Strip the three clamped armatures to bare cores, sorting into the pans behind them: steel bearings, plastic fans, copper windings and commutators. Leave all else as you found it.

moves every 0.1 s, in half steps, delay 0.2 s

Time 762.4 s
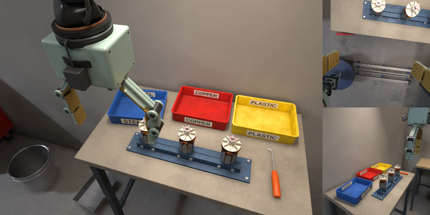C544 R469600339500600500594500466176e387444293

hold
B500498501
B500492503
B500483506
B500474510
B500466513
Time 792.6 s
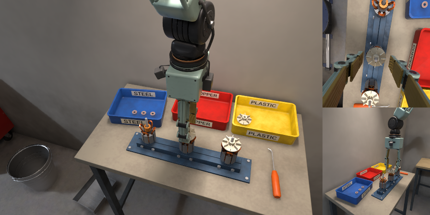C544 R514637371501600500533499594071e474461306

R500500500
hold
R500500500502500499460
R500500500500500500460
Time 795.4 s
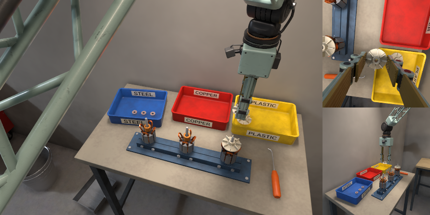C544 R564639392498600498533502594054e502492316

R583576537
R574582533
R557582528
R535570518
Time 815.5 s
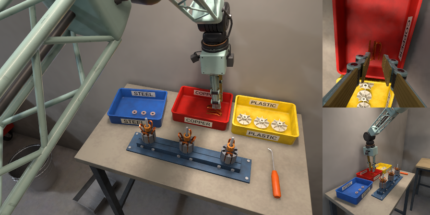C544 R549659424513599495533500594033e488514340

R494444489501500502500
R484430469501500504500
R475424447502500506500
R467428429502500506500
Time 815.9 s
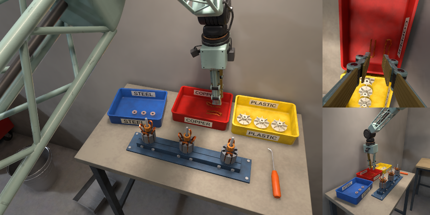C544 R548651423513599496533500594033e487509338

R463440415500500506500
R458448408501500508500
R455454405499500509500
R455462403497500509500
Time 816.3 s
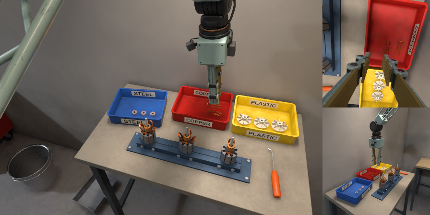C544 R541637408510599499533498594033e483488327

R454472401497500509500
R453484399497502509500
R453500399499502509500
R453522404499500509500
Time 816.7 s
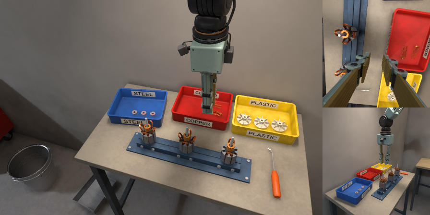C544 R532630387506600500533498595033e479470313

R463550422497500509500
R477574448496500508500
R490578474
R494562489
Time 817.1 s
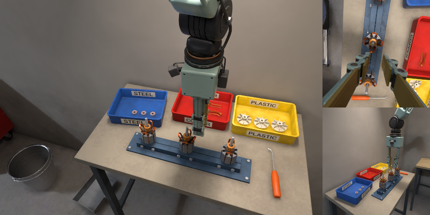C544 R523636369502600502533498594033e478461304

R497534499499500503500
hold
hold
hold
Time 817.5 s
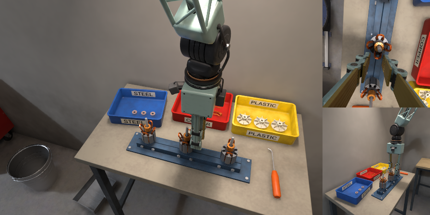C544 R522647367500600500533500594033e482468308

R500500500
R500502500500500500467
hold
R500500500
hold
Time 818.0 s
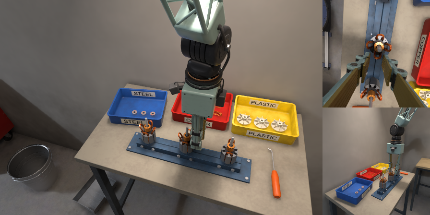C544 R522647367500600500533500594033e482468309

hold
hold
R499492498
R499478498
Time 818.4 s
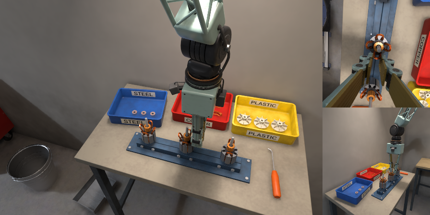C544 R522647368500600500533500594017e482468309

R499456498
R499428498
R501416502
R501416504499500503500
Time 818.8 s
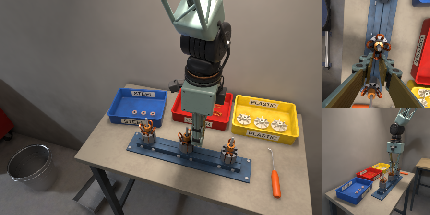C544 R522643367501600500533499594017e481466307

R508436518
R518470545499500504500
R529498571500500506500
R535518590500500506500
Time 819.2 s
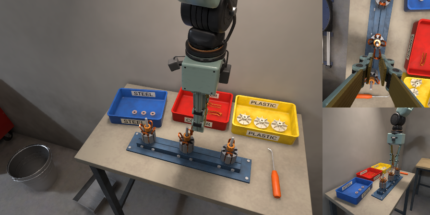C544 R523627369500600501533499594017e476458300

R537528597504500505500
R540536599505500503500
R539542597507500502500
R538546595508500504500
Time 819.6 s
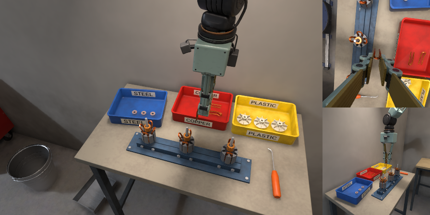C544 R529628385495600499533502594017e482469310

R538550593508500504500
R537554591508500504500
R535558590508500504500
R536560587507500502500
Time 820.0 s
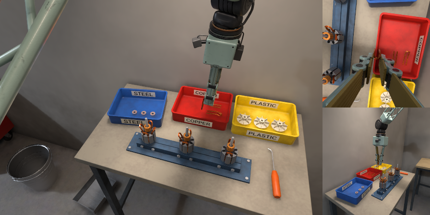C544 R537636405491600500533502594017e490488322

R534566581507500502500
R529570573507500502500
R521564552507500502500
R511554528
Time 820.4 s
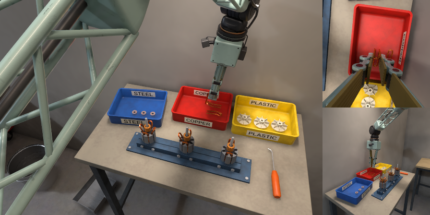C544 R544647423488599501532503595017e496511333

R504536507
hold
hold
hold
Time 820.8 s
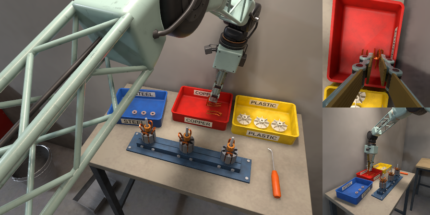C544 R547658430486599504532501595017e499524338

hold
hold
hold
hold
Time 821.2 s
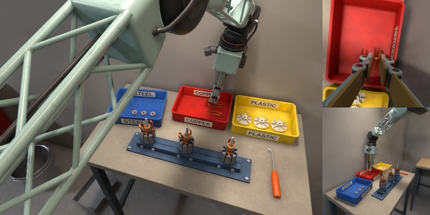C544 R547658430487599504532500595017e499523338

R500500500500500500516
hold
hold
hold
hold
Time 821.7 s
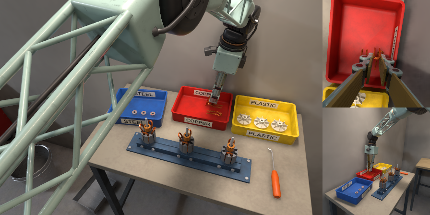C544 R547659430487599504532500595020e499523338

hold
R500498500
R500480500
R499456496
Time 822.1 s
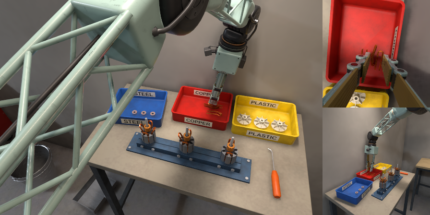C544 R547658430487599504532500595033e499523338

R488434483499500498500
R474426464
R457426444499500496500
R449432430496500495500
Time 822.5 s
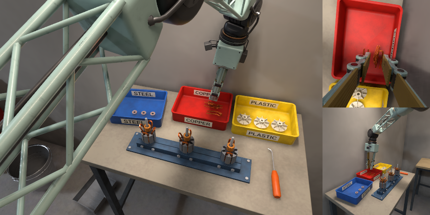C544 R546651429487599505532500595033e498517336

R442442422494500495500
R441450420494500495500
R438456417495500497500
R435460416493500498500
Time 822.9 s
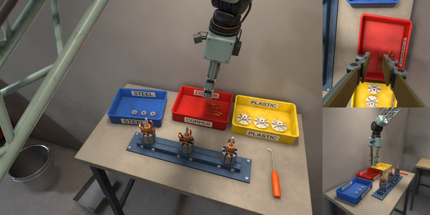C544 R536637415492600505533498594033e489492326

R435466414493500498500
R434474412493500498500
R434486410493500498500
R434500412493500498500
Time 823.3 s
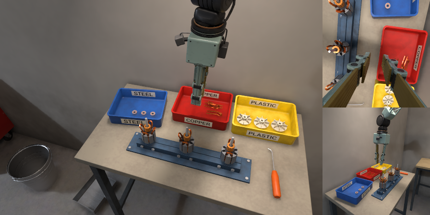C544 R523628398495600505533497594033e479471314

R439524419493500498500
R449550430493500498500
R467576456493498498500
R485588480
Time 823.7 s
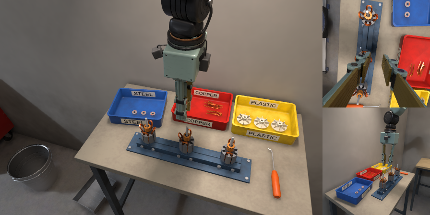C544 R510628379499600503534497594033e470459305

R496574495
R500550500496500501500
R499522498
hold
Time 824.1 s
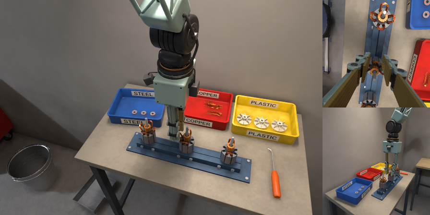C544 R505644373500600501533499594033e471464311

hold
hold
R499502503500500500467
hold
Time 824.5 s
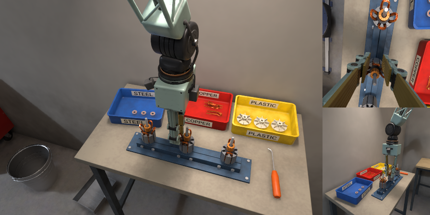C544 R505647373500600500533500594033e472466313

R500500500
hold
hold
hold
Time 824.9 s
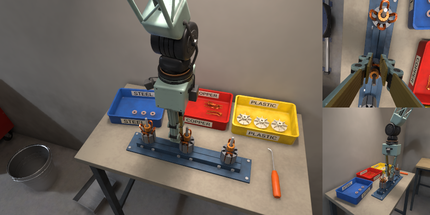C544 R505647373500600500533500594019e472467313

R499496498
R499486498
R499470498
R499440498
R500424500
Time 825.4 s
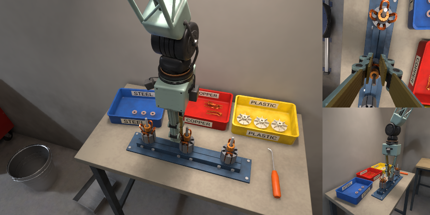C544 R505647373499600500533500595018e472466313

R501414502
R505422509
R512450532497500499500
R521480558497500497500
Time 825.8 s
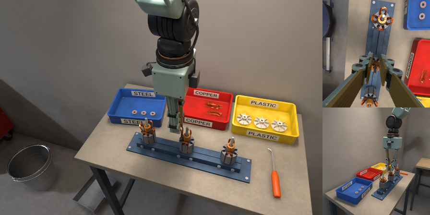C544 R505633373500600501533499594018e468458306

R529508583496500495500
R534522594498500494500
R536534600502500493500
R537540597502500493500
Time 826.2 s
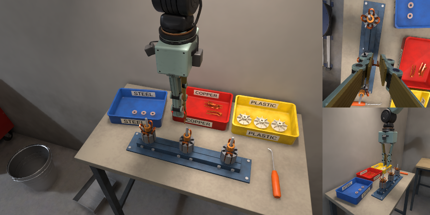C544 R509626384502600498533501595018e467461309

R535544596504500492500
R534548594503500491500
R534550594503498491500
R534552594503498491500
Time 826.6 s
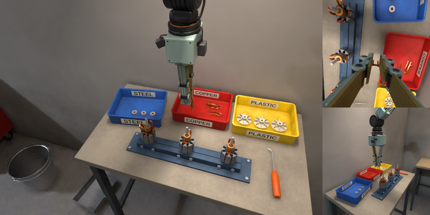C544 R516633404504600496533502594018e471477324

R533558590
R532562586504500492500
R529566577504500492500
R522566564504498492500
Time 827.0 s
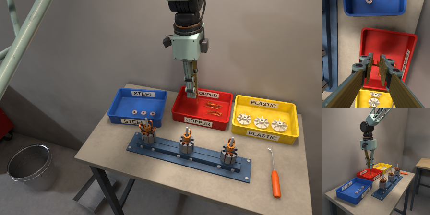C544 R523643423508599495532502595018e474496337

R515556539504498492500
R507544517
R501526504
hold
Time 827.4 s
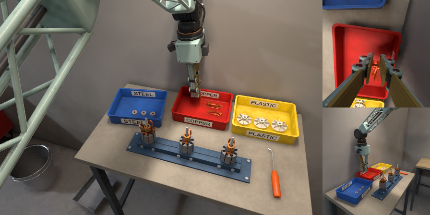C544 R528655436512599494532502595018e476515347

hold
hold
R502502499500500500515
hold
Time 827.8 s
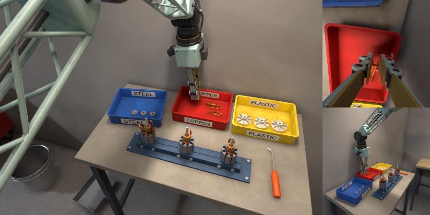C544 R528658437513599496532500595018e476515347

hold
hold
R500488500
R500470500
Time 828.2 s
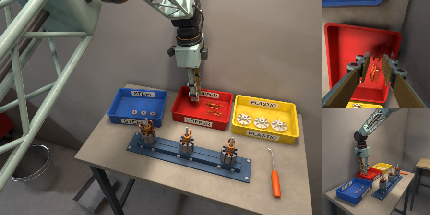C544 R528659437513599496532500595033e476515347

R493448492
R484434476501500502500
R469430455499500504500
R459432437500502506500
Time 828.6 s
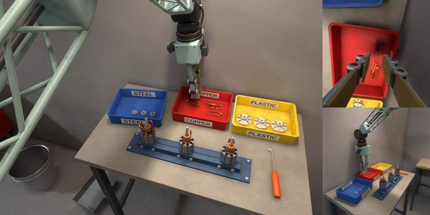C544 R528653436513599496532499595033e475511345

R450444428500502506500
R445450421500500506500
R442456418498500507500
R444462415499502509500
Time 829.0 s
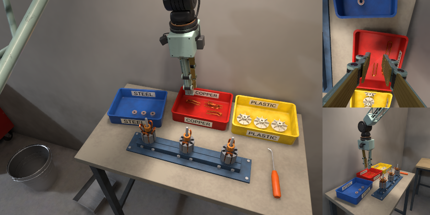C544 R520640425511599498532498595033e471491336

R444470415497502509500
R441476414497500509500
R439484414496500508500
R439492412496502508500
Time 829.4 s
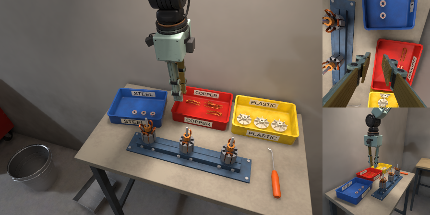C544 R508631407508600500533497594033e465473323

R441508414496502508500
R444530417499500509500
R454554435499500509500
R472570457
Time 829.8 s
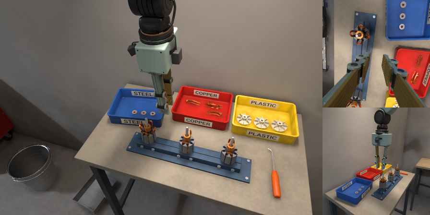C544 R496630389505600501533498594033e459461313

R486572481495500506500
R496558493
R499534498499500503500
hold
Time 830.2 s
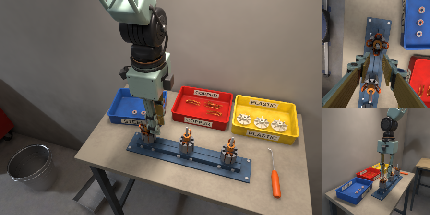C544 R489643379501600501533499594033e460463315

hold
hold
hold
R500500500500500500467
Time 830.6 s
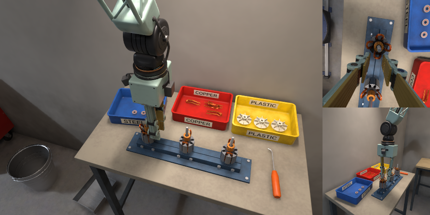C544 R489647379500600500533500594033e462465317

hold
hold
hold
hold
hold
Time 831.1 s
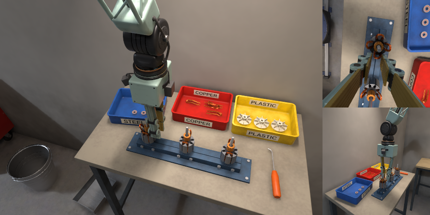C544 R489647379500600500533500594018e462465317

R499498498
R499486498
R499468498
R500436500
